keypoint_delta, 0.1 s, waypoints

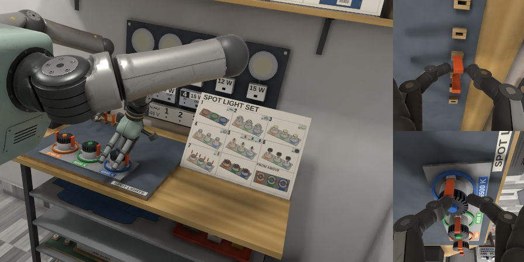R -176 530 920, -19 97 12, -36 5 -93, 19, tips 0 -17 142, 23 98 133, 0 19 146, -23 102 129. L -344 555 1303, 3 100 5, 34 -5 94, 22, tips 0 21 145, 23 -101 131, 0 -18 146, -23 -101 131. Base. Camera 626, 5 41 91, 99 -13 0

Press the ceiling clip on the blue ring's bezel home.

R499492498501502501496500487t500493505i500503497m500500500r500499501 L501500502501500502498499493t500500501i500498498m500500500r500498498 B500500500
